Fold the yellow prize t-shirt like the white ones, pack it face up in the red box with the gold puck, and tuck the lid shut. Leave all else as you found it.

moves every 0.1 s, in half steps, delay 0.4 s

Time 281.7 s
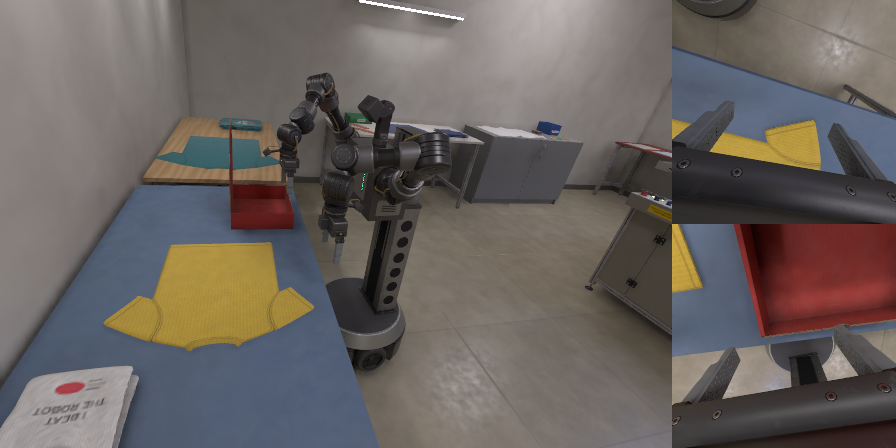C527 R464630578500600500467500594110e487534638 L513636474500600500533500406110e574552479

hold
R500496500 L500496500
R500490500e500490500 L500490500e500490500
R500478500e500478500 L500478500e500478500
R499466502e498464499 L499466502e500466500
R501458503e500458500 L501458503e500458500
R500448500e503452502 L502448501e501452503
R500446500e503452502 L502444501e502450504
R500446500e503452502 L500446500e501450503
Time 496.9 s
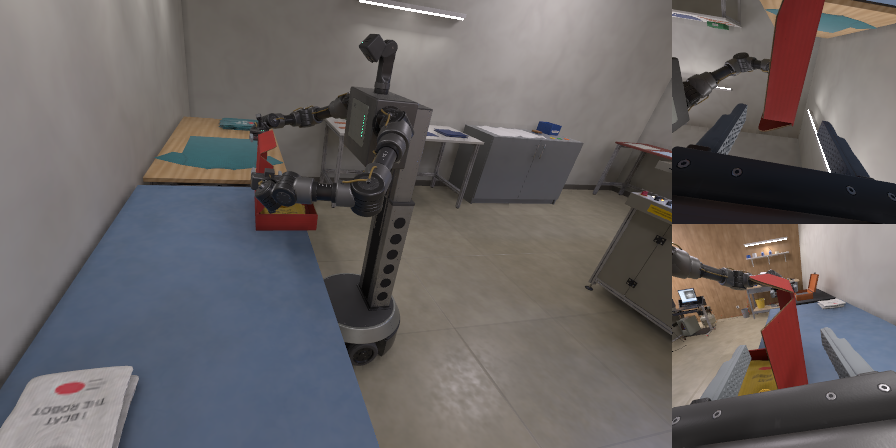C527 R425603644523500403403492477083e466591749 L449603546477500597403491477083e534587479

R502498466 L487498532
R504500467501500498500 L487498532501500498500
R504500467e491504485 L489500533501500498500
R507500466e491504485 L489500533
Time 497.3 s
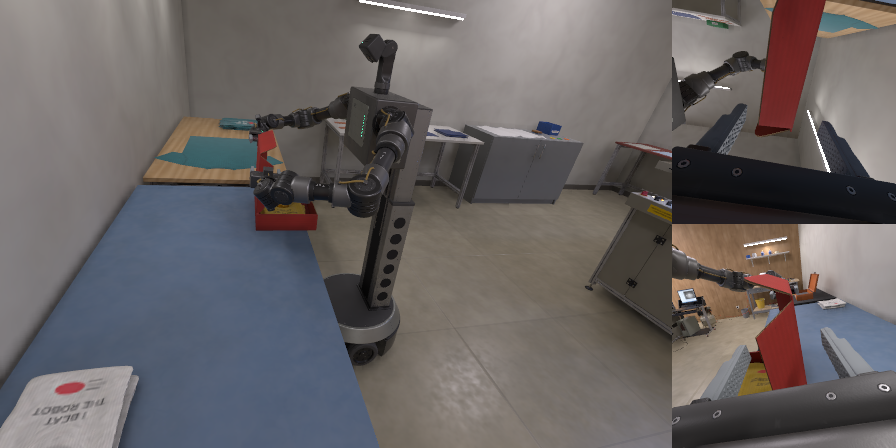C527 R425603640524500403403492477083e465592747 L447603549477500597403492477083e532589481

R508498465 L490500536
R510500461 L490500539
R509500463 L491500537
R509500466 L493498534
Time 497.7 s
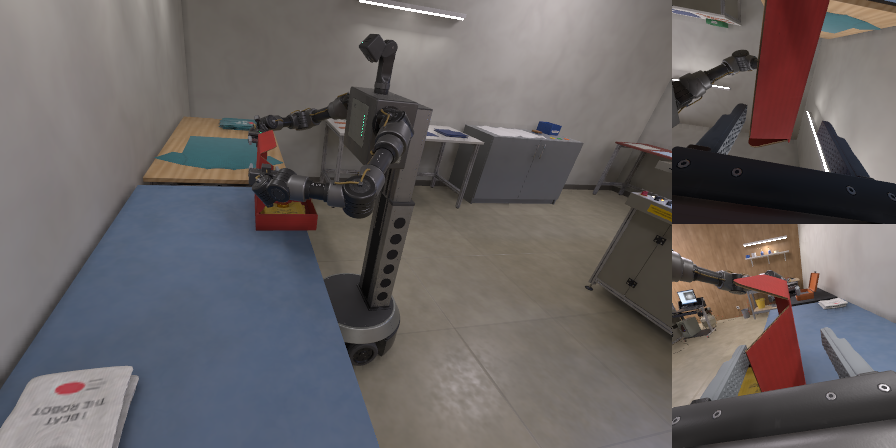C527 R426603632524500403403493476083e462593743 L444603557477500597403493477083e529591483

R509500470 L494500532
R509500470 L496500530
R513500471 L497500531
R517500473 L502500532
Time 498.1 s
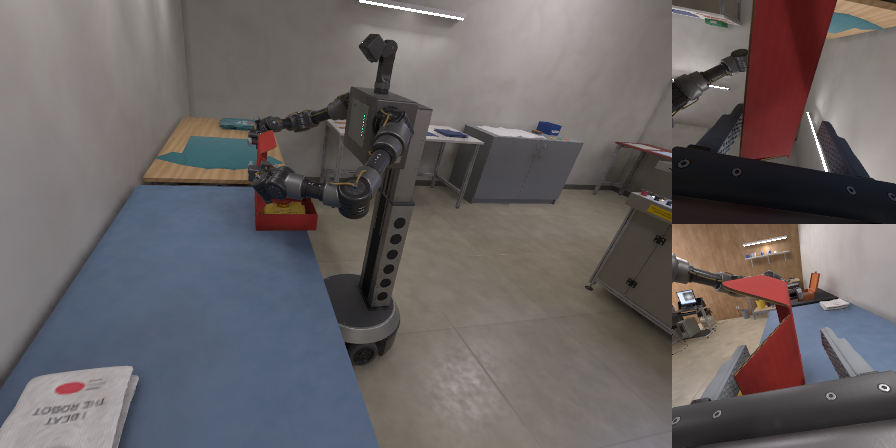C527 R428603625524500403403493476083e460595739 L442603564477500597403493477083e526593485

R521500473500502500500 L508500533
R522500471 L510500534500498500500e502508504
R521500470498504499500 L505500534500496500500
R514500469498506499500 L500500535500494500500
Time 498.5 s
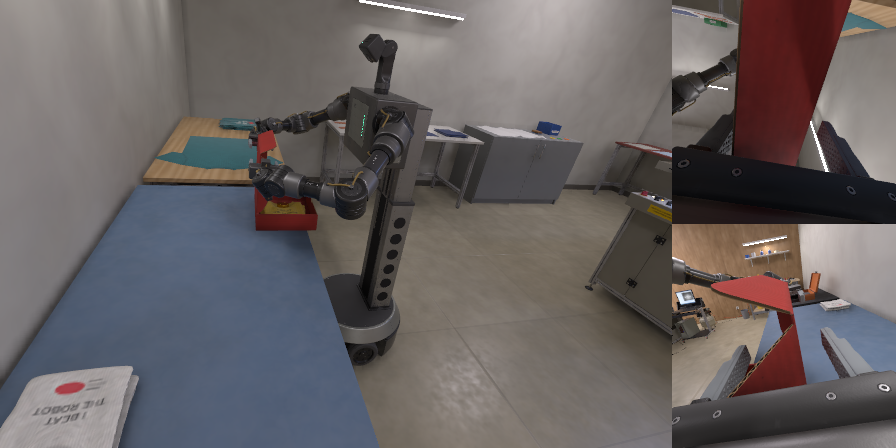C527 R430603619524501403403493476083e459597736 L442603570477500597403493477083e524595488

R509500470500508500500 L494500532502492501500
R504500474500508500500 L491500525502492501500
R503500480500508500500 L493500519500494500500
R501500487 L494500513500496500500
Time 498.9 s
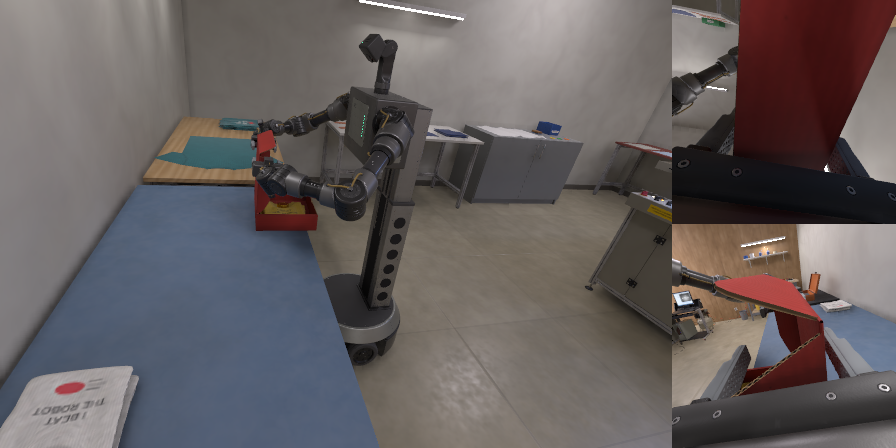C527 R434603614522500402403493478083e459600734 L443603577475500597403493475083e524597489

R501500491
hold
hold
R502500497500500500477 L501500503500500500477
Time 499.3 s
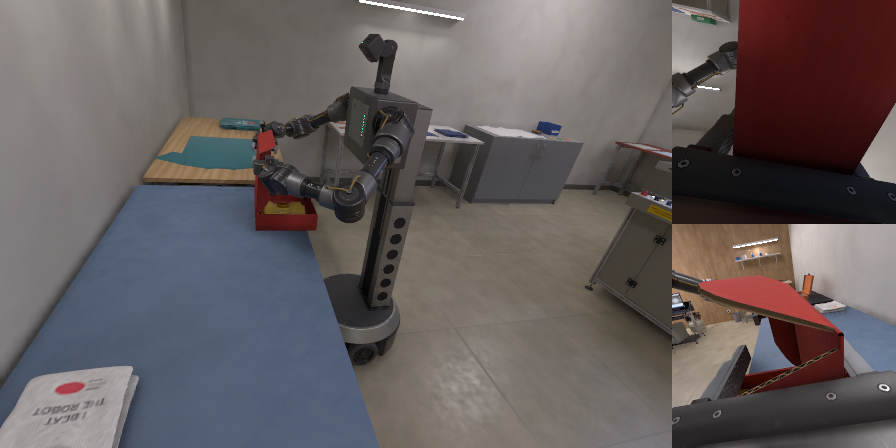C527 R435603609517500401402493483083e460602731 L441603581471500596405493471083e523600491

hold
hold
hold
hold
hold
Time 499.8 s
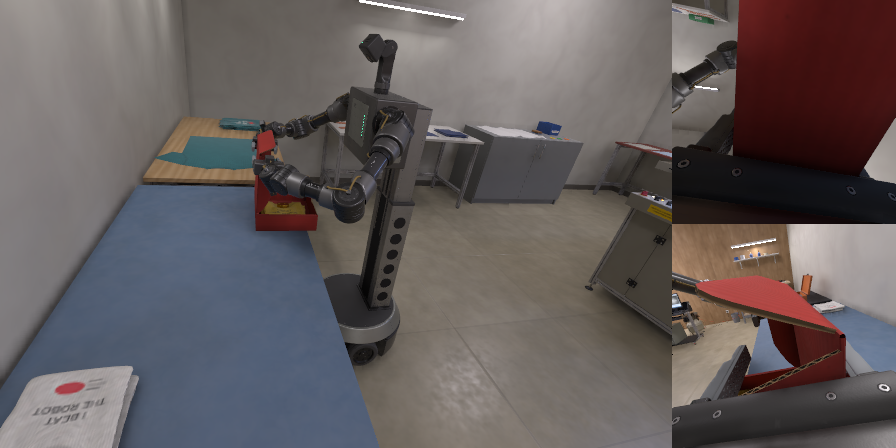C527 R434603609517500401402493483083e460603731 L441603582470500595405493470083e523600491

hold
hold
R500500496500500500492 L501500503500500500492
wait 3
R501500498500500500504
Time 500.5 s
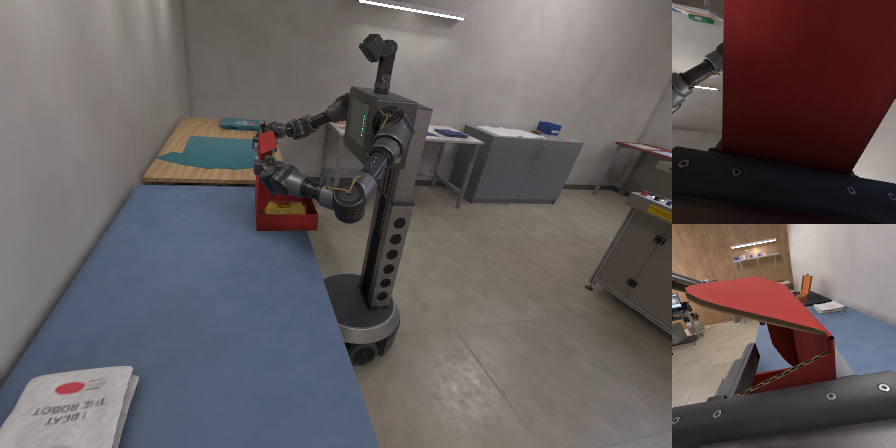C527 R435603609517500401402493483061e460603731 L441603581470500595405493470061e523600491

hold
hold
hold
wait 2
R501500498499498502500 L500500504501500503500
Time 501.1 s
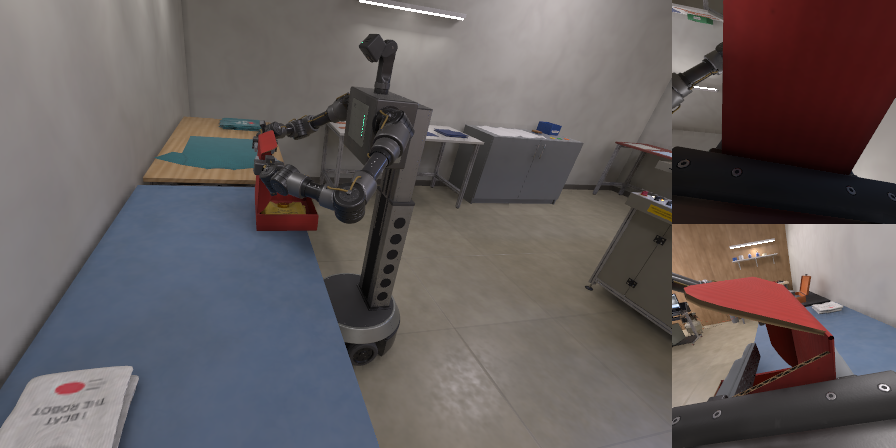C527 R434603609516500401401493484060e460603731 L441603581470500595405493470059e524601491

R499500497500498504500 L498500503500500504500
R498502499496498510500 L497502505498502511500
R497504501496498514500 L496504507496502514500
R497506501496498518500 L498506508497500517500
R499510502495498520500 L500508507495500520500
R502512501495498523500 L500512507495500523500
R502514501495498523500 L500514507495500523500
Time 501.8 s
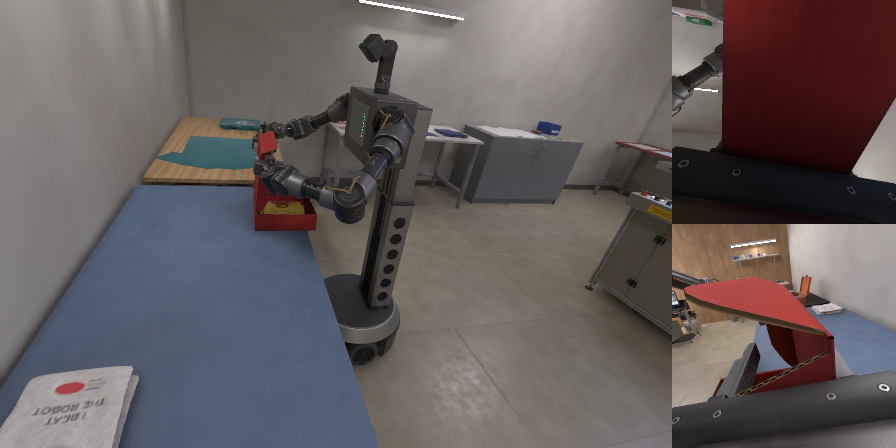C527 R434603609516499401402489484060e460603731 L441603581469499595405489470059e524601491

R501516503495498523500 L499516509494500522500
R501516503495498523500 L501516510494500522500
R501518503495498523500 L499518509494502522500
R501520503494498522500 L502520508494502522500
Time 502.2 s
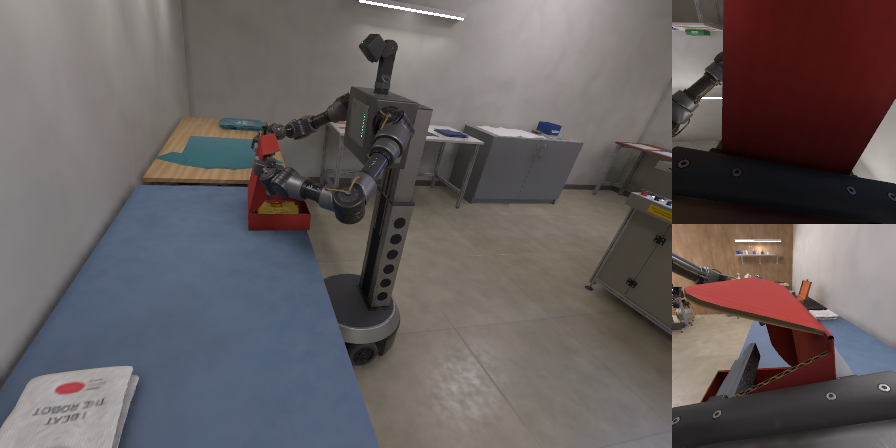C527 R434605610517498401404476484060e460603731 L441605582469498595408476469059e523602491

R502522501494498522500 L502522508494500522500
R502522501495498523500 L502522508494500522500
R504524500496498521500 L505524508494500522500
R508524502495498520500 L506524509495502520500
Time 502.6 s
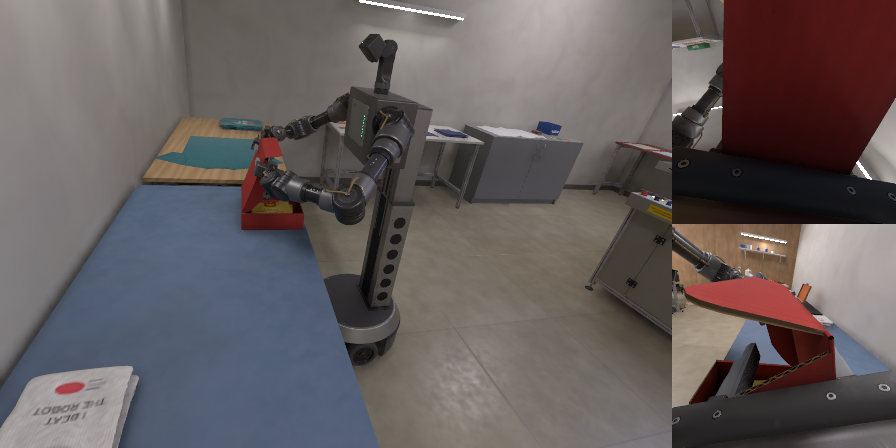C527 R434608611518497402409462485060e461604732 L441608583469497595413462470059e524603492

R511522502496498518500 L509522508496502518500
R511520502497498517500 L509520508497502517500
R509516501497498512500 L507516507497500512500
R506512499498500508500 L506512506496500510500
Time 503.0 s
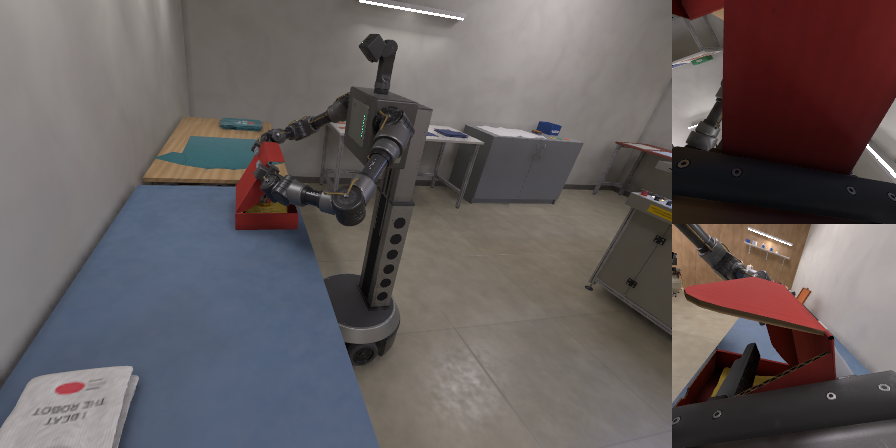C527 R434612611519496402416448486060e461604731 L441612584469497595419448471059e524604493

R504506498500500504500
L501504506499502502500
R501502498 L500502504
hold
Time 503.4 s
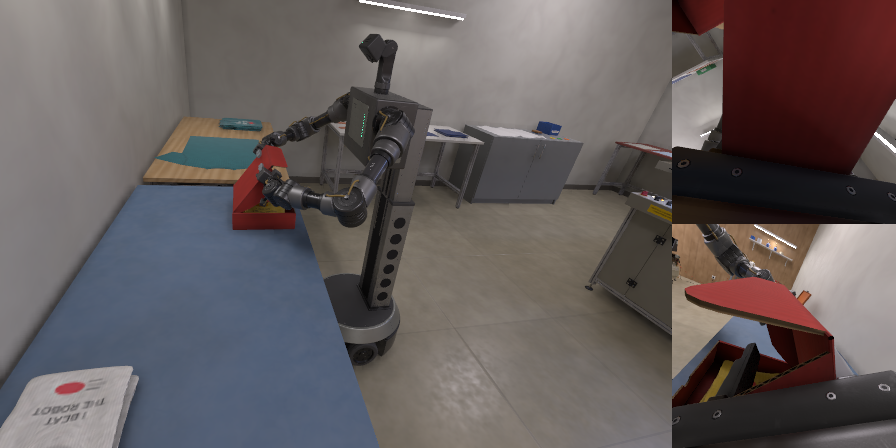C527 R436616612519496402421440487060e462605732 L443616585469495595425440472059e525605493

hold
R504504498501498503500 L502504504499502502500
R507508500499498506500 L506508506499502506500
R513514501498498511500 L512514507498502511500
R518518502497500512500e503500507 L516518508496502514500
R524524503497500517500 L523524509495502516500
R526528504496498518500 L524528510495500520500
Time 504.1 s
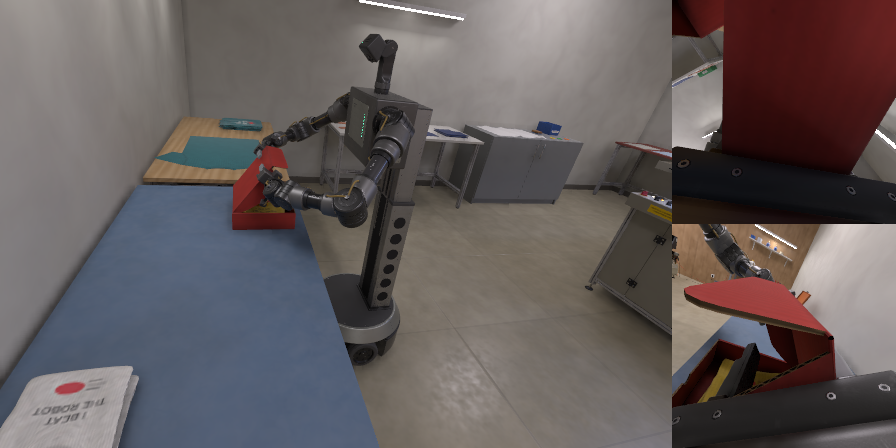C527 R436616612519496402422438487060e463606732 L443616585469496595426438473059e525606493

R526532504495498520500 L526532511495500520500
R526534504495500520500 L524534510494500522500
R524534503496500521500 L523534509494502522500
R524536503496500521500 L521536508495502520500
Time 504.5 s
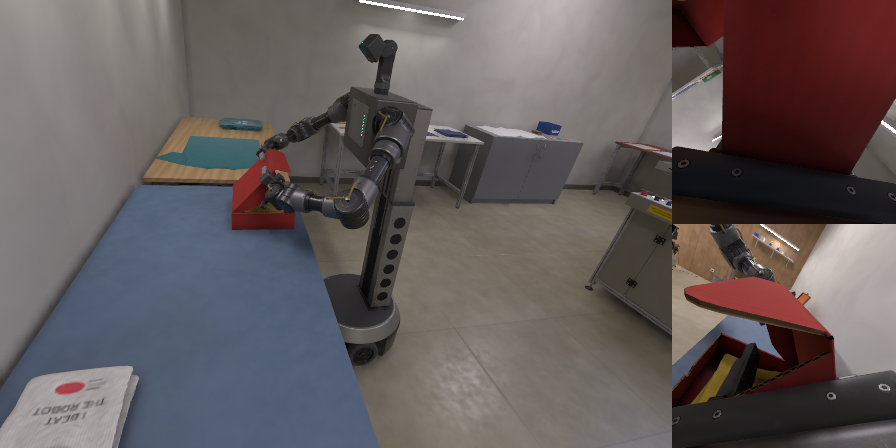C527 R439620613520495402428432489060e464606734 L446620586470495595432432475059e527607493

R522536502496498521500 L521536508495502520500
R521536501495498520500 L519536507493500519500
R516530501496500518500 L516532508494500517500
R514528499497500517500 L513528506495500516500
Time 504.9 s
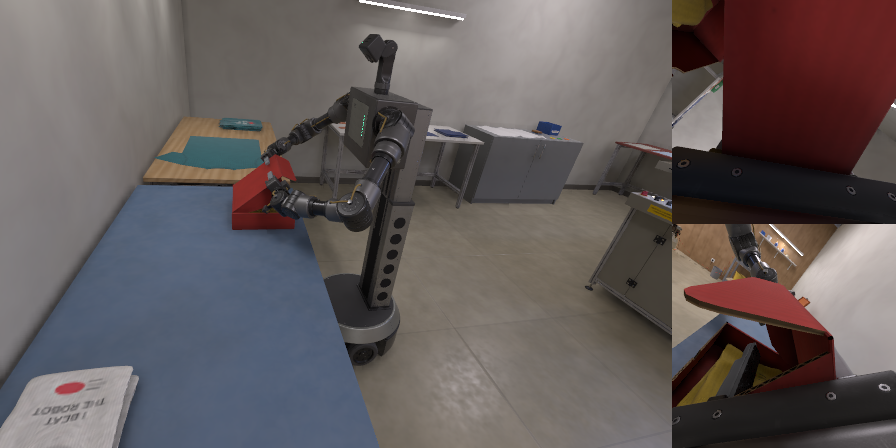C527 R444626614520494402439421492060e466608734 L451626587470494595443421477059e530609494

R510522499497500512500 L509522505495500511500
R507516500499500509500 L506516506498500508500
L504508505
hold
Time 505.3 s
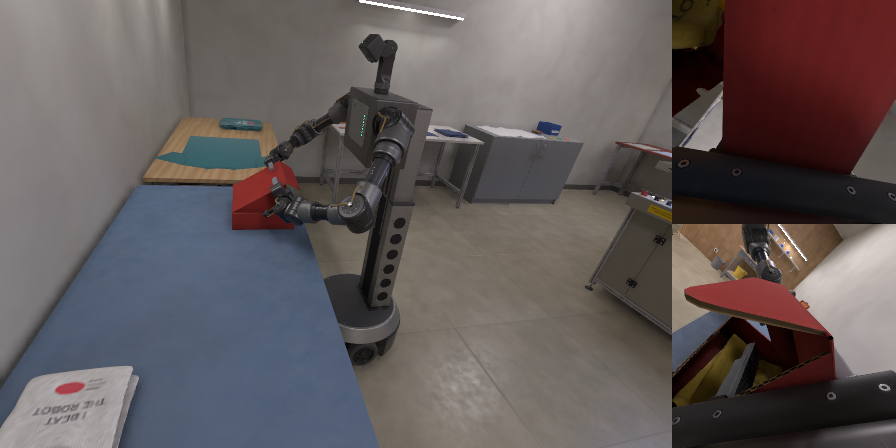C527 R447632615522494403449414494060e468610734 L454632588471494595453414480059e531611495

hold
R502500497500500500520
hold
hold
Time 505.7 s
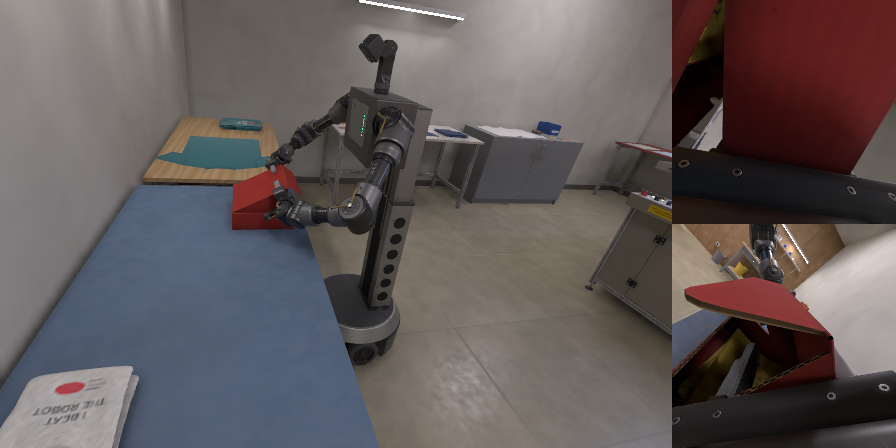C527 R448636616522493403456410496060e468611734 L456636588471493596460410481059e531612495

hold
R501500498
R499502509503498499500
R496506521504498500500
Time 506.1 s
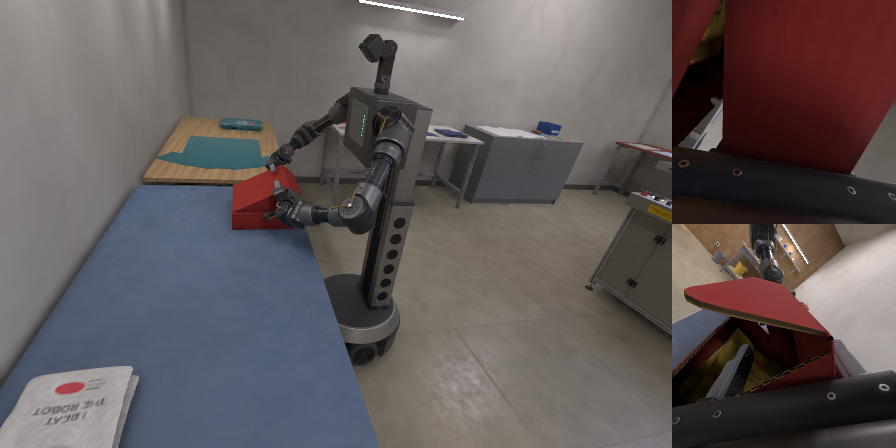C527 R449636616522494403456410496080e468611734 L456636588471493596460410481059e531612495

R492508540506498501500
R489508556506496501503
R481506580506496501500
R477504594504498500500
R481504584506500499500
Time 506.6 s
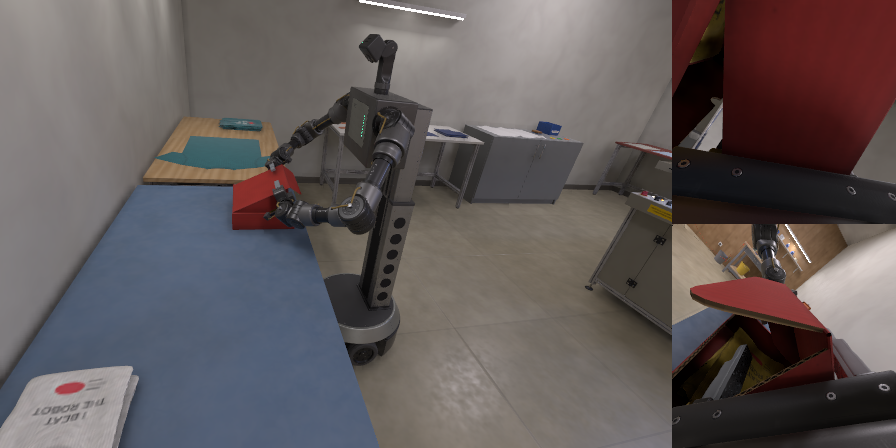C527 R449636617523495403456410495080e468610735 L456636589471493596460410482059e531612495

R486502564508504498503
R492496535515510495500
R499492516524516491500
R505486508528520489500
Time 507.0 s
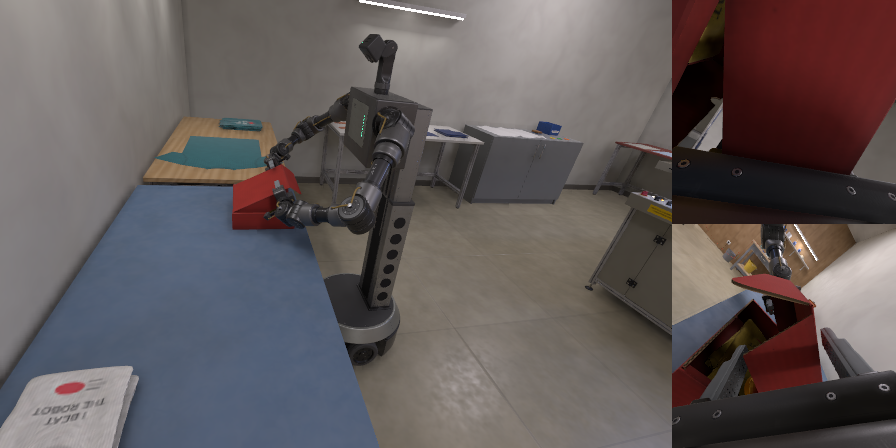C527 R445638631524499403457410490083e469604743 L456636589471493596460410482059e531612495

R507482507528522489505
R507478507528522489500
R507476507528520489500
R507476507528520489500
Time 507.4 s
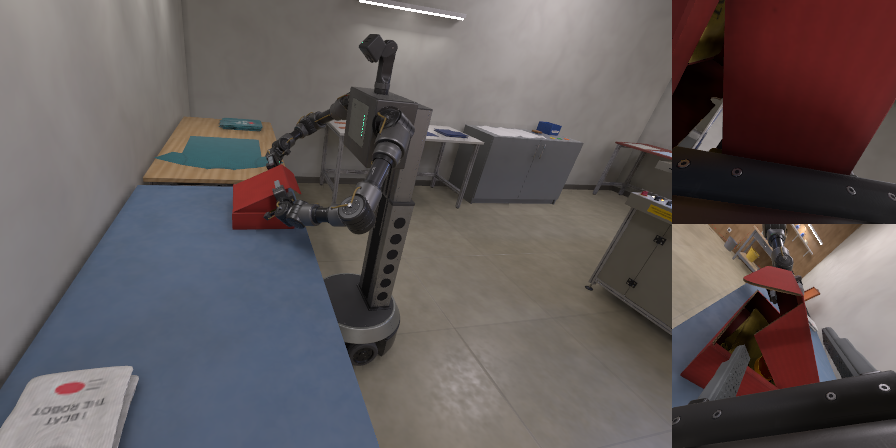C527 R443637640520506402454412485086e473598751 L456636589471493596460410482059e531612495

R510480506526520488504
R509482505527520491500
R509486505528520489500
R512490500528520489500
